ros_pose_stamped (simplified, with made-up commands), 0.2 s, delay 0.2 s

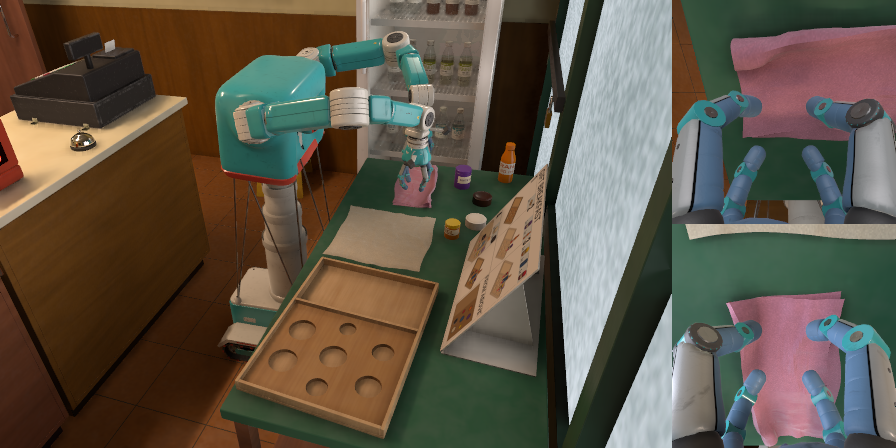R 494 -123 63, 0 -1 -100, -66 75 -1, 52, tips 0 -33 123, 32 0 123, 0 32 123, -32 0 123. L 480 50 63, 0 0 -100, 67 -74 0, 52, tips 0 33 123, 32 0 123, 0 -32 123, -32 0 123. Base. Camera 629 -1520 841, -22 80 -55, 97 25 -3
right_pose: {position: {x: 0.4941, y: -0.1232, z: 0.0633}, orientation: {x: 0.351, y: -0.936, z: 0.007, w: 0.000}}
right_gripper: {position: 0.0516}
right_thumb: {thumb_x: 0.0000, thumb_y: -0.0326, thumb_z: 0.1231}
right_index: {index_x: 0.0324, index_y: 0.0000, index_z: 0.1232}
right_middle: {middle_x: 0.0000, middle_y: 0.0324, middle_z: 0.1228}
right_ring: {ring_x: -0.0322, ring_y: 0.0000, ring_z: 0.1233}
left_pose: {position: {x: 0.4802, y: 0.0501, z: 0.0632}, orientation: {x: 0.933, y: 0.360, z: 0.000, w: 0.000}}
left_gripper: {position: 0.0517}
left_thumb: {thumb_x: 0.0000, thumb_y: 0.0326, thumb_z: 0.1230}
left_index: {index_x: 0.0325, index_y: 0.0000, index_z: 0.1230}
left_middle: {middle_x: 0.0000, middle_y: -0.0325, middle_z: 0.1232}
left_ring: {ring_x: -0.0323, ring_y: 0.0000, ring_z: 0.1232}
base: {forward: 0.0000, left: 0.0000, turn_left: 0.000}

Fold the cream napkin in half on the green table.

right_pose: {position: {x: 0.4936, y: -0.1230, z: 0.0718}, orientation: {x: 0.351, y: -0.936, z: 0.007, w: 0.002}}
right_gripper: {position: 0.0521}
right_thumb: {thumb_x: 0.0000, thumb_y: -0.0327, thumb_z: 0.1230}
right_index: {index_x: 0.0334, index_y: 0.0000, index_z: 0.1231}
right_middle: {middle_x: 0.0000, middle_y: 0.0328, middle_z: 0.1228}
right_ring: {ring_x: -0.0325, ring_y: 0.0000, ring_z: 0.1232}
left_pose: {position: {x: 0.4801, y: 0.0506, z: 0.0721}, orientation: {x: 0.933, y: 0.361, z: 0.000, w: 0.000}}
left_gripper: {position: 0.0523}
left_thumb: {thumb_x: 0.0000, thumb_y: 0.0328, thumb_z: 0.1230}
left_index: {index_x: 0.0328, index_y: 0.0000, index_z: 0.1230}
left_middle: {middle_x: 0.0000, middle_y: -0.0330, middle_z: 0.1232}
left_ring: {ring_x: -0.0331, ring_y: 0.0000, ring_z: 0.1232}
